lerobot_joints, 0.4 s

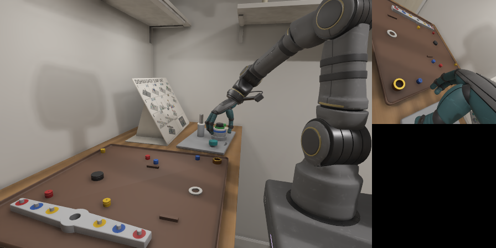R joints 71 -2 17 122 43 63 -105, 329 -191 97, 0 -1 -100, 87 49 0, 53, tips 13 6 104, 19 72 105, 5 71 105. Torso joints 475. Base. Camera 260 514 283, 26 -94 -23, -96 -27 3
{"j1.pos": 70.9, "j2.pos": -2.0, "j3.pos": 16.5, "j4.pos": 121.6, "j5.pos": 42.8, "j6.pos": 63.1, "j7.pos": -104.9, "grip.pos": 66, "thumb_x.pos": 13.0, "thumb_y.pos": 6.0, "thumb_z.pos": 104.4, "index_x.pos": 19.5, "index_y.pos": 72.0, "index_z.pos": 105.0, "middle_x.pos": 5.4, "middle_y.pos": 71.2, "middle_z.pos": 105.2, "t1.pos": 475.3, "forward.pos": 0.0, "left.pos": 0.0, "turn_left.pos": 0.0}

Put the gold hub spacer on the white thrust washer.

{"j1.pos": 66.9, "j2.pos": -1.4, "j3.pos": 18.8, "j4.pos": 126.9, "j5.pos": 42.1, "j6.pos": 65.4, "j7.pos": -117.1, "grip.pos": 59, "thumb_x.pos": 13.0, "thumb_y.pos": 8.5, "thumb_z.pos": 104.6, "index_x.pos": 19.7, "index_y.pos": 70.4, "index_z.pos": 104.6, "middle_x.pos": 5.4, "middle_y.pos": 70.4, "middle_z.pos": 105.3, "t1.pos": 475.3, "forward.pos": -0.1, "left.pos": 0.1, "turn_left.pos": 0.0}
